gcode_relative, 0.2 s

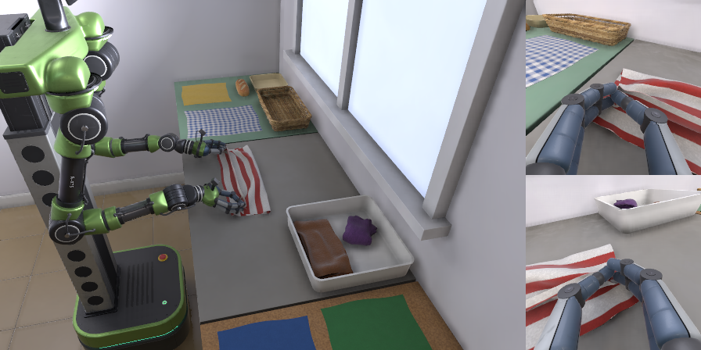R 505 -199 35, 89 -34 -31, -36 -93 0, 0, tips 0 -7 145, 12 0 145, -12 6 147. L 498 203 35, 88 37 -31, 39 -92 0, 0, tips 0 6 145, 12 -4 147, -12 -6 147. Base. Camera 346 -1266 975, 18 78 -60, 97 -23 -1

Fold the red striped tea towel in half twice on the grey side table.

T1 G91 G1 X-4.3 Y1.4 Z-0.6
T2 G91 G1 X-2.2 Y1.7 Z-0.4
